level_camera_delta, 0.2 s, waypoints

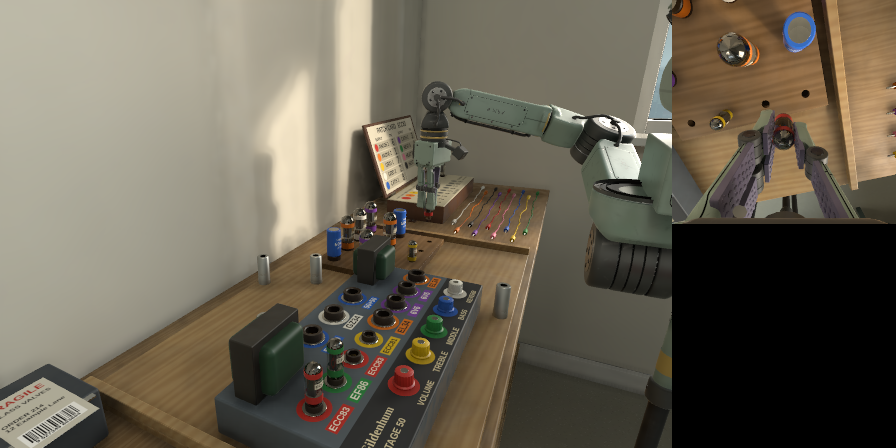R 229 282 1002, 0 100 1, 69 0 73, 18. Base. Camera 432, 0 32 95, 100 1 0

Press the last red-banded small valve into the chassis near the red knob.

R481481454499500500482 B500500500
